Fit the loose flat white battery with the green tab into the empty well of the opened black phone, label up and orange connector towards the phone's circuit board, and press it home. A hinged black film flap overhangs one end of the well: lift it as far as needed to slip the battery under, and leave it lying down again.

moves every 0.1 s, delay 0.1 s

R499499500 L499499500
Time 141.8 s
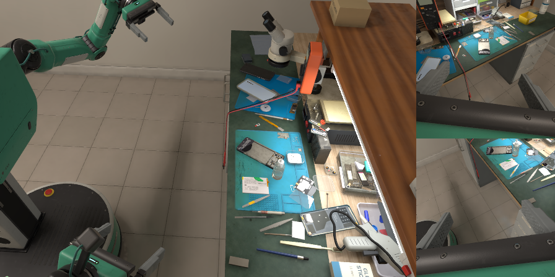C547 R463639315535556575591498458110e373667261 L455629498570541442432514428110e367679561

L501501497
L504503492500499500497
L510507482500497501500
L517512473500495502497
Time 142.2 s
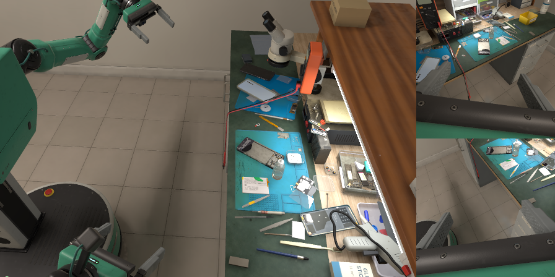C547 R463639315535556575591498458110e373667262 L457630496571541443433513427107e368679561

L522516465500494503500e524496492
L525518460500493503497e535502484
L526520457500492503500e541507476
L526520456500492503497e543510471
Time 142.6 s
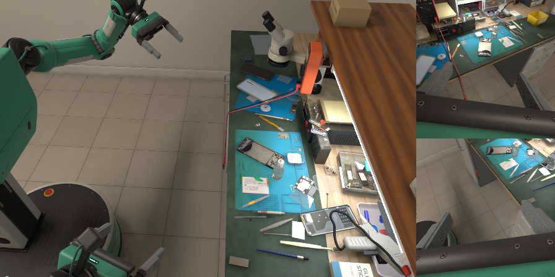C547 R463639315535556575591498458110e373667262 L467637481574544450440510421101e378677558

L526519457500493503500e543513466
L526520457500493503497
L526520457500492503500
L526520457500492503497
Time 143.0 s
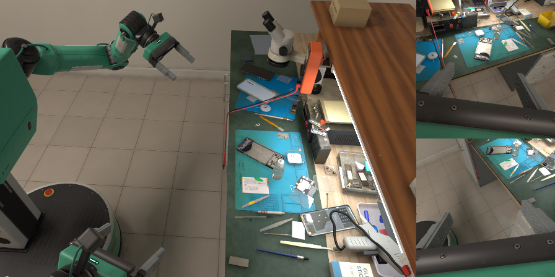C547 R463639315535556575591498458110e373667261 L479646463577548458448508415095e395682544

L526520458500493503500
L526520457500493503497
L526519457500492503500
L526520457500492503497
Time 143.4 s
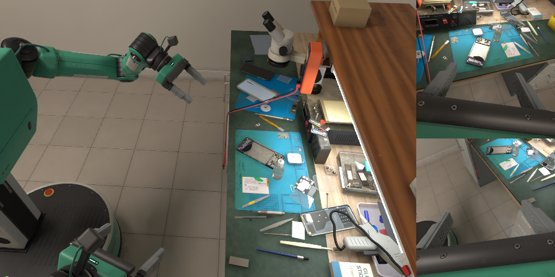C547 R463639315535556575591498458110e373667261 L491654445579552466458505410089e410686527

L526520458500492503500
L525519459500492503497
L525520459499493503500
L526520459499493503500e517494460
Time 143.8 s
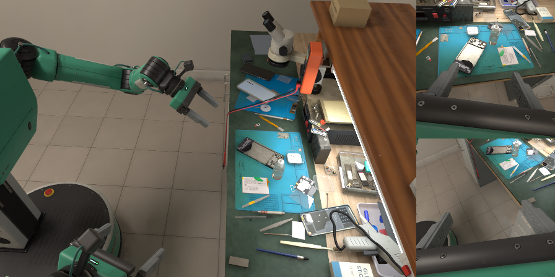C547 R463639315535556575591498458110e373667261 L503663426579555475468503405083e420687508

L525521461500493503500e519479471
L525522462500492503495e520469476
L525523466500492503500e519467477
L525525468499493503497e517468474
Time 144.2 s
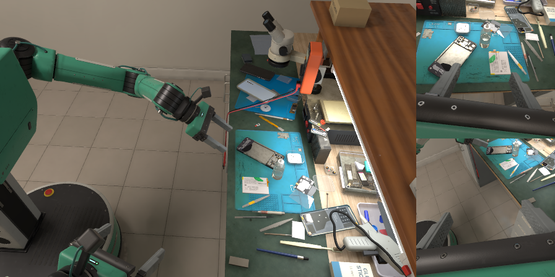C547 R463639315535556575591498458110e373667261 L514672409579559484479502402078e428680494

L526528471499493503500e515468472
L525529474499493503500e512470469
L524531479500494502500e508480467
L522532485500494502497e504487468
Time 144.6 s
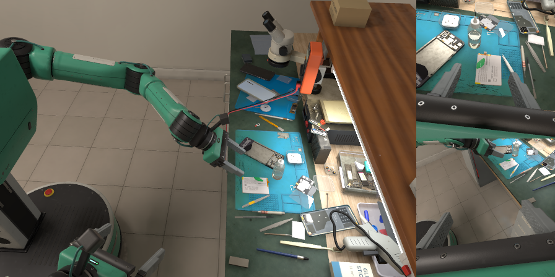C547 R463639315535556575591498458110e373667261 L526685396578562491489501401075e435666482

L517529492499495502500e502494474
L511520497
L505511501499499501500
hold
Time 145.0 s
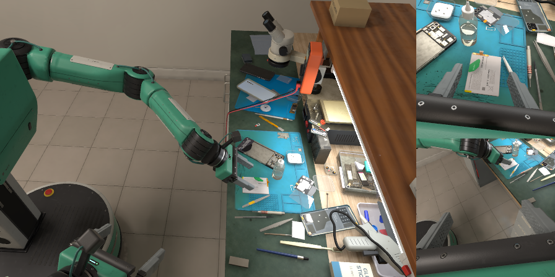C547 R463639315535556575591498458110e373667261 L532696393577564496494500400072e436663472

hold
hold
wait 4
L501501501
L505505501
